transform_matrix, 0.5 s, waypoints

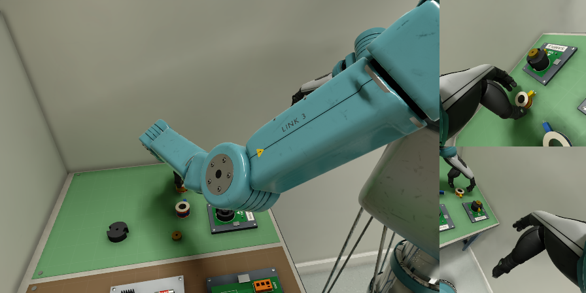R 346 27 1081, 0 0 -100, 100 0 0, 96, tips 15 -12 123, 21 106 124, 4 106 125. L 537 315 903, 0 0 -100, -82 58 0, 52, tips 15 -13 124, 24 -81 126, 6 -80 125. Base. Camera -52 565 1434, 69 -45 -56, -56 -83 -1
right matrix: 0.000 1.000 0.000 0.346 1.000 0.000 0.000 0.027 0.000 0.000 -1.000 1.081; gripper: 0.096; thumb: 0.015 -0.012 0.123; index: 0.021 0.106 0.124; middle: 0.004 0.106 0.125
left matrix: -0.578 -0.816 -0.003 0.537 -0.816 0.578 -0.002 0.315 0.003 0.001 -1.000 0.903; gripper: 0.052; thumb: 0.015 -0.013 0.124; index: 0.024 -0.081 0.126; middle: 0.006 -0.080 0.125
base: 0.000 0.000 0.000

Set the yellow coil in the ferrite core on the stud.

left matrix: -0.578 -0.816 -0.002 0.538 -0.816 0.578 -0.002 0.314 0.003 0.001 -1.000 0.881; gripper: 0.036; thumb: 0.015 -0.021 0.124; index: 0.024 -0.070 0.126; middle: 0.006 -0.071 0.125
